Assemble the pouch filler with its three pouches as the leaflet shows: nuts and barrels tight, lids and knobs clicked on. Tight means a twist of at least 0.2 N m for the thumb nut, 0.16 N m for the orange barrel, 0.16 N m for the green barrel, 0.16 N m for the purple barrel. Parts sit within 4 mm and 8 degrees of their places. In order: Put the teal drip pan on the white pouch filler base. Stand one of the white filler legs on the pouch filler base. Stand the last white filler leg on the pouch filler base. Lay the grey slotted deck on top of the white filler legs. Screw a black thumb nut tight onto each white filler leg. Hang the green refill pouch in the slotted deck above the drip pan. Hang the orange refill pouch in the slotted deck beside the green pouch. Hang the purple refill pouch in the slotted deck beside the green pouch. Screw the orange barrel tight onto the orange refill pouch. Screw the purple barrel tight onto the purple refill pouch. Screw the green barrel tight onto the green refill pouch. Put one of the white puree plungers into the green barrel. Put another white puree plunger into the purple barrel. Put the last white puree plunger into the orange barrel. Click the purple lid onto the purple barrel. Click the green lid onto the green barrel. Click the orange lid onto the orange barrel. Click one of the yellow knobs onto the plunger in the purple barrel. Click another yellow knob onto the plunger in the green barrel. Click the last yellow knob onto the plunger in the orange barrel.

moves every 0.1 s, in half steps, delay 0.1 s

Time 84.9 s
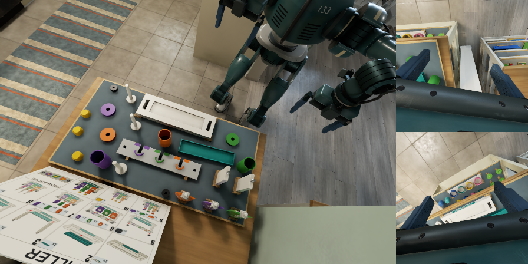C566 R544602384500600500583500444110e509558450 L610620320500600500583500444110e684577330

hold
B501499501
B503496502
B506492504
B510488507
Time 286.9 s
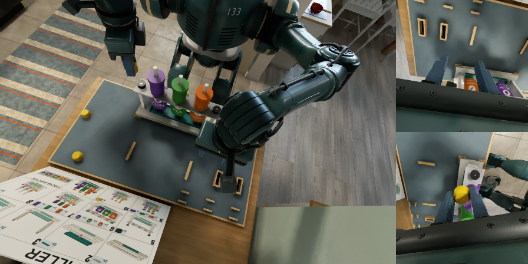C566 R473597336500600500492500600029e423554392 L525609282500600500406500534050e586569324

R561496522
R537506514
R519508508
hold
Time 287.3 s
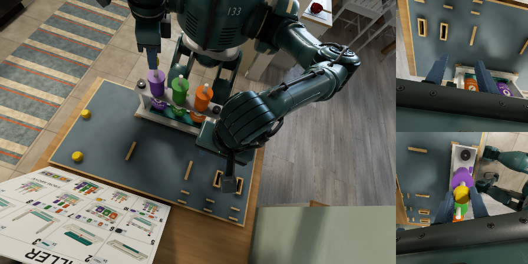C566 R484596340500600500492500600029e428549390 L525609282499600500406500534050e586568324

hold
hold
R500508497
R501516498
R500518500
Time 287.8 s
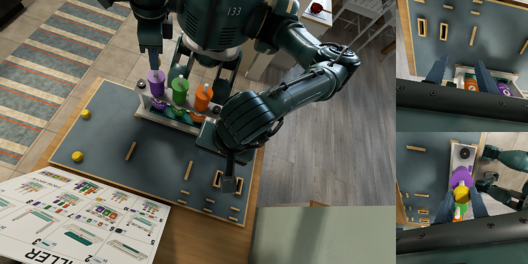C566 R485597340500600500492500600029e428549390 L525609282499600500406500534050e586568324

R498518499
R498516499
R500516500
R502516501
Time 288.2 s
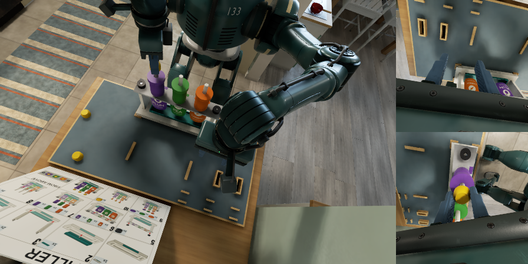C566 R485601340500600500492500600029e428551389 L525609282499600500406500534050e586568324

R500516500
R500520500
R500524500
hold
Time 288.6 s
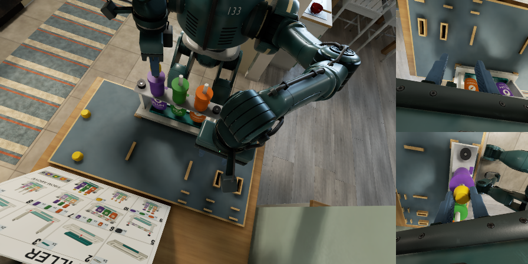C566 R485602340500600499492501600029e427551389 L525609282499600500406500534050e586568324

hold
R500512500
R500502500501500498511
R500500500
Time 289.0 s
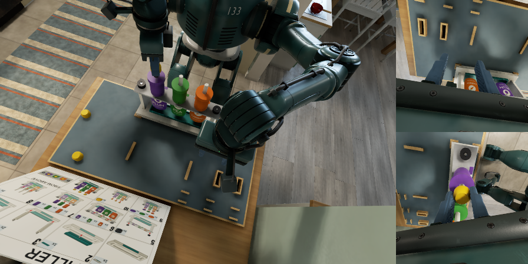C566 R485602340500600499492501600029e427551389 L525610282499600500406500534050e586568324

hold
hold
R500498500
R500490500
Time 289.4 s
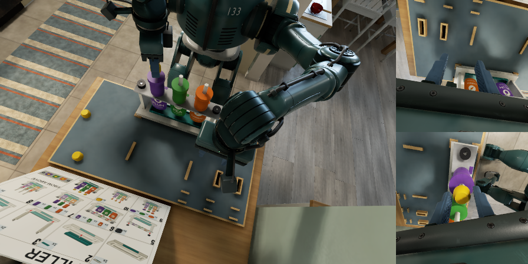C566 R485602340501600500492500600040e427551389 L525609282499600500406500534050e586568324

R496478499
R482470496
R464472495500500500508
R435494492
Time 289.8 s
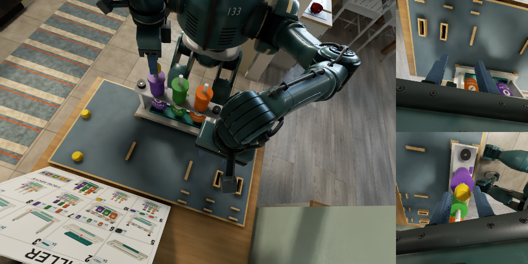C566 R483598340501600500492500600040e427551390 L525609282499600500406500534050e586568324

R413524491
R406558488
R406580488e452546529
R406588490
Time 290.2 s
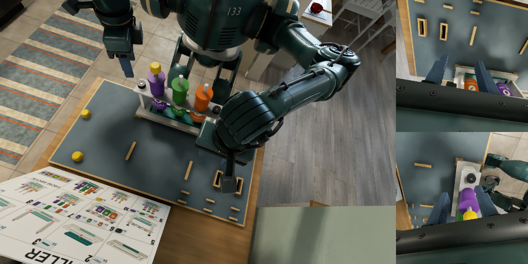C566 R466603338501600500492500600048e418557395 L525609282499600500406500534050e586568324

R406588490
R407590489
R409590490500500503500 L500500500
R409592490
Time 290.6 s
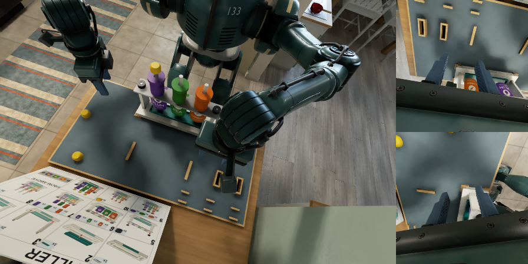C566 R448620335501600500492500600048e409569401 L525609282499600500406500534050e586568324

R412592490
R419586490
R431578492e492528504
R449556494
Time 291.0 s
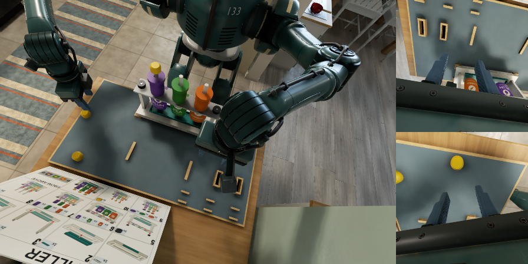C566 R426643333500600500492500600048e404579404 L525609282499600500406500534050e586568324

R470534497
R486516499
hold
hold
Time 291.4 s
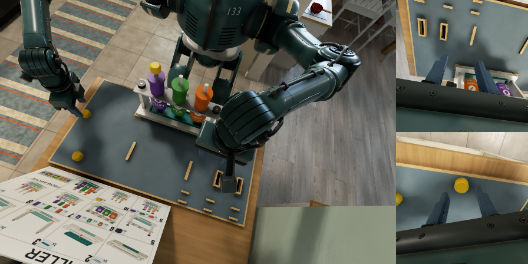C566 R418652332500600500492500600048e403582405 L525609282499600500406500534050e586568324

hold
R501516498
R501532498
R501538498
R501536498
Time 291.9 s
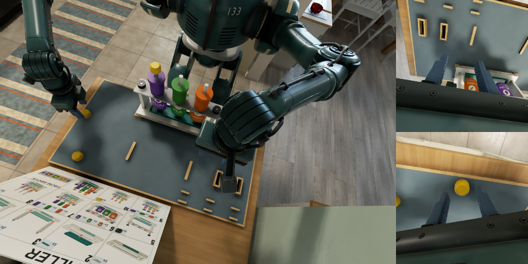C566 R418655332500600500492500600048e403584404 L525609282499600500406500534050e586568324

R500528500
R500518500500500500460
R500510500500500500460
R500502500500500500460
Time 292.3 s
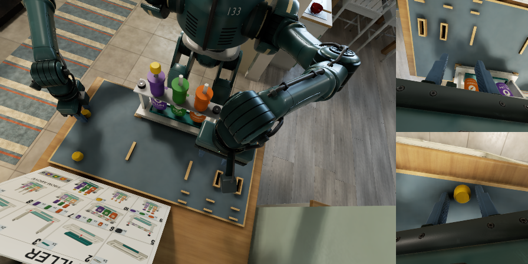C566 R418662332500600500492500600045e404586403 L525609282499600500406500534050e586568324

R500500500500500500464
hold
hold
R500498500
R503490500
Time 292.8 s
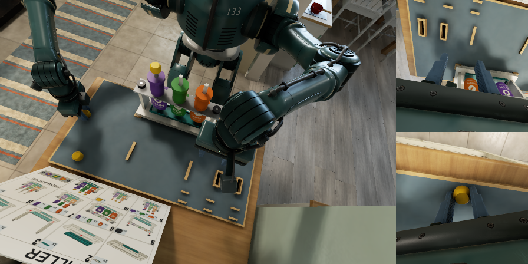C566 R418662332500600500492500600029e404586403 L525609282499600500406500534050e586568324

R510476500
R524454501
R539434502
R557418501500500500500e510462497
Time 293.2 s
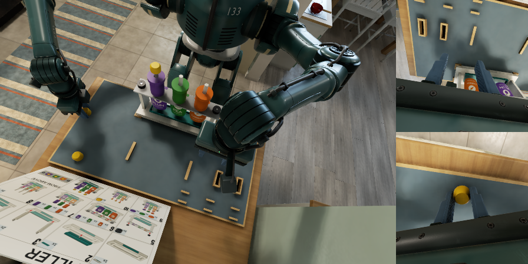C566 R421656332500600500492500600029e404584403 L525609282499600500406500534050e586568324

R570408501e515454491
R577404502e518452486
R579404503
R579404503
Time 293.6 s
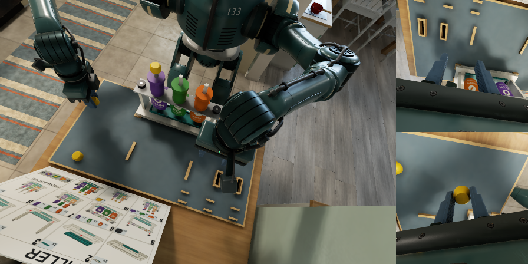C566 R435637332500600500492500600029e407575402 L525609282499600500406500534050e586568324

R577404502
R577406502
R577406502
R579404503
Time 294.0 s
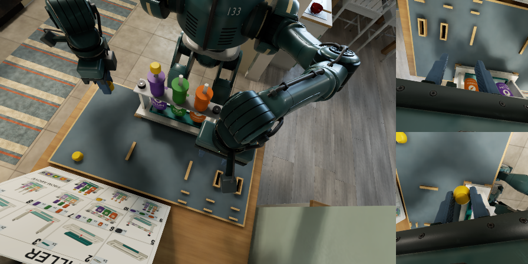C566 R453615333500600500492500600029e413564397 L525609282500600500406500534050e586568324

R582408503
R587422502e558446474
R596438501
R607462502
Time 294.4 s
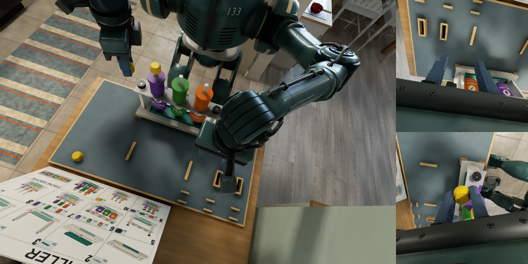C566 R471595333500600500492500600029e424553391 L525609282500600500406500534050e586568324

R612488503
R602512503
R584526502
R554528502
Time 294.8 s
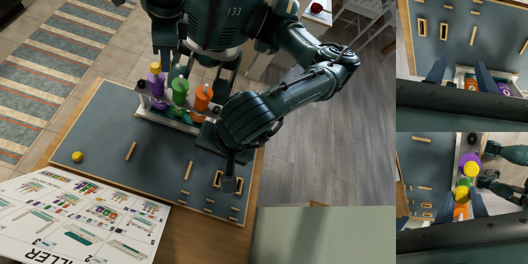C566 R492590334499600500492500600029e439546383 L525609282499600500406500534050e586568324

R529524502
R512514501
hold
hold
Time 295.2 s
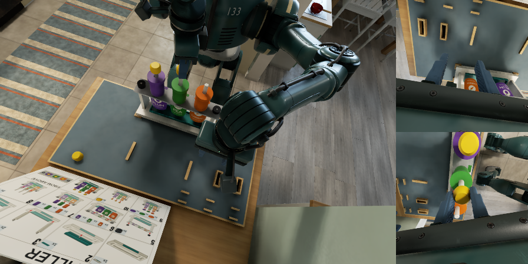C566 R503596335500600500492500600029e443546380 L525609282499600500406500534050e586568324

R497508498
R497516498
R498518499
R500516500498500499500
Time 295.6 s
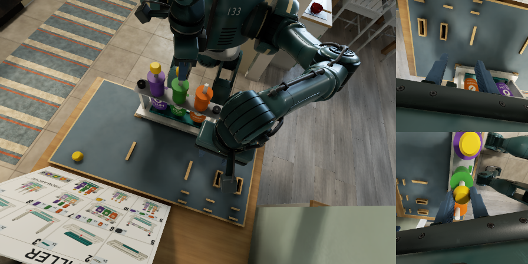C566 R503597335500600500492500600029e442547380 L525609282499600500406500534050e586568324

R500516500
R498516499
R500516500
R500516500
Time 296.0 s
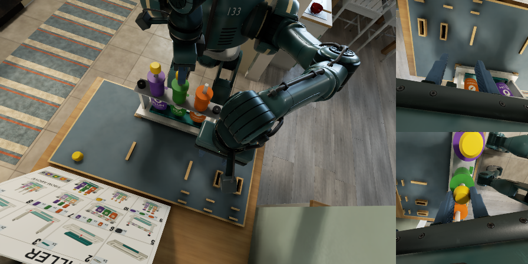C566 R503601334501600499492501600029e441548379 L525609282499600500406500534050e586568324

R500518500
R500522500
R501522498
hold
hold
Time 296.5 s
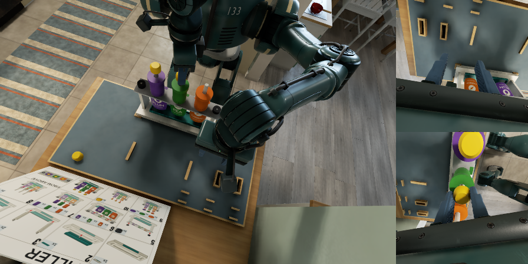C566 R503602335501600499492502600029e441548379 L525609282499600500406500534050e586568324

R500512500
R500502500503500500512
R500500500
hold
hold
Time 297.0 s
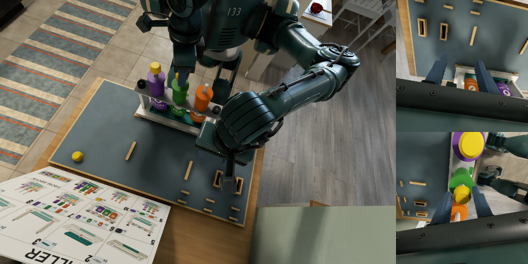C566 R503602335501600500493500600037e441549379 L525610282499600500406500534050e586569324

R501498498
R501490498
R498478499
R485462493
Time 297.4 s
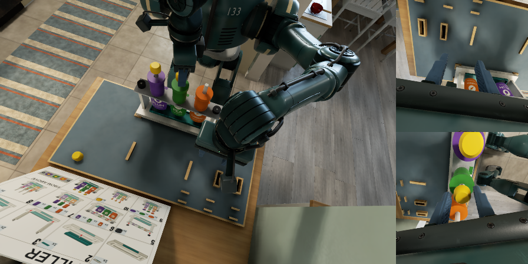C566 R503601335501600500493500600041e441548379 L525609282499600500406500534050e586568324

R469454484500500500507
R442458470
R418472459
R404498451
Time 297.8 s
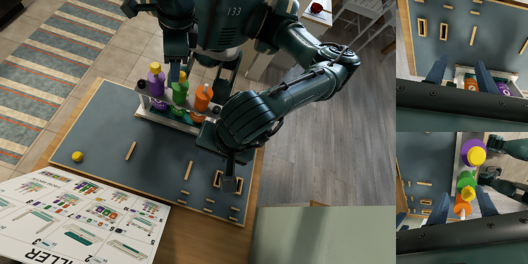C566 R496592331501600500492501600048e440547381 L525609282499600500406500534050e586568324

R399526447
R402554450e466532499
R409572454
R415580457499500502500
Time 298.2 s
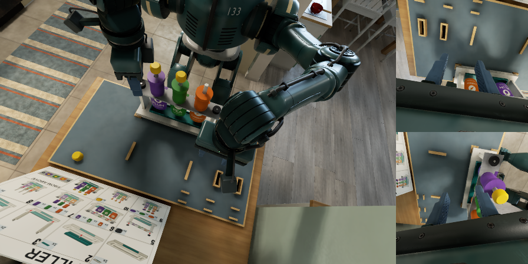C566 R474597319501600500492500600048e432554381 L525609282499600500406500534050e586568324

R416584455
R418586456
R418586456
R418586456
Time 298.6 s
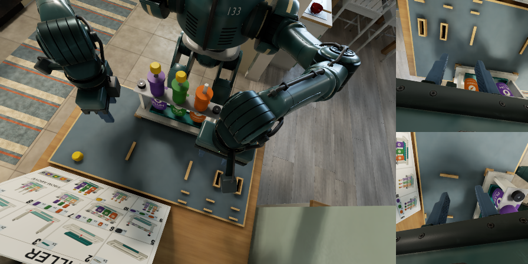C566 R455616310500600500492500600048e426564379 L525609282499600500406500534050e586568324

R418586456
R418586456
R419584457
R425580460499500502500
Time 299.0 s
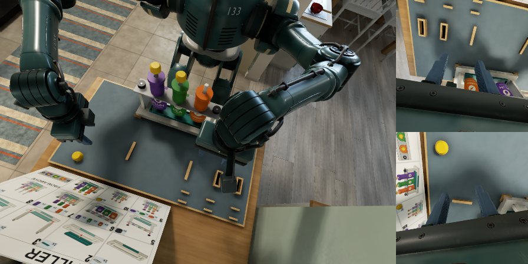C566 R439632301500600500492500600048e424576374 L525609282499600500406500534050e586568324

R434570464
R452550473
R474530482
R490512490
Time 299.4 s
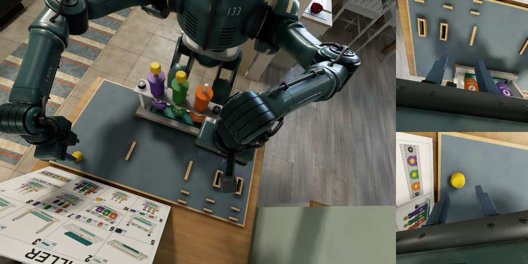C566 R422650293499600500492500600048e429588367 L525609282499600500406500534050e586568324

R498502496
hold
hold
R501514498
R501530498
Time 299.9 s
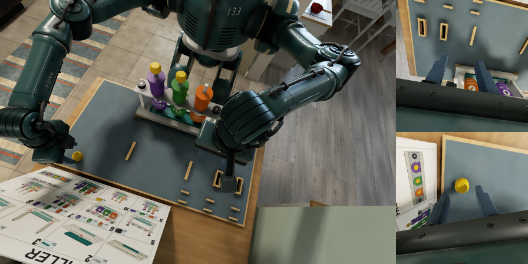C566 R420652291499600499492500600048e430589366 L525609282499600500406500534050e586568324

R501538498
R500536500
R500528500
R500518500500500500460
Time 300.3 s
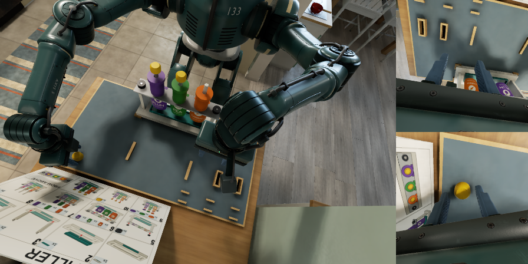C566 R420659291499600499491500600048e431593365 L525609282499600500406500534050e586568324

R500510500500500500460
R500504500500500500460
hold
hold
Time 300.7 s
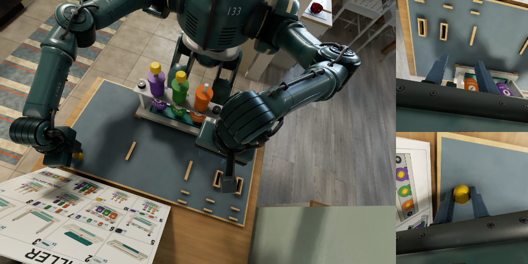C566 R420662291499600500491500600030e431594365 L525609282499600500406500534050e586568324

hold
R500498500
R504490501
R509478505
R527460511
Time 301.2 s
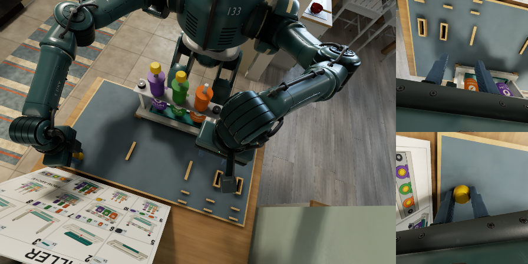C566 R421660291499600499491500600029e431594365 L525609282499600500406500534050e586568324

R545444517
R566430523
R581424530e489438524
R588422533
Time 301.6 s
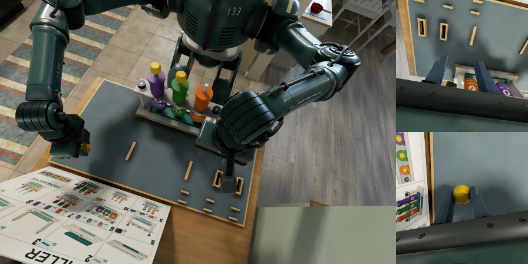C566 R433647296499600499492501600029e426585370 L525609282499600500406500534050e586568324

R590420534
R590420534
R590420534
R591420533
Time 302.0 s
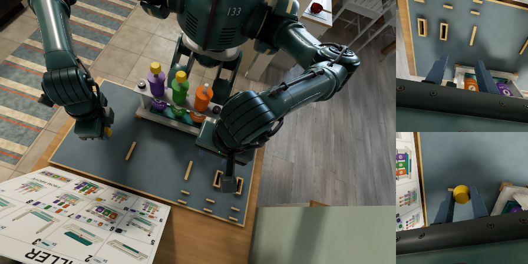C566 R453630303499600499492501600029e426572374 L525609282499600500406500534050e586568324

R591422533
R591422533
R589422532
R589422532
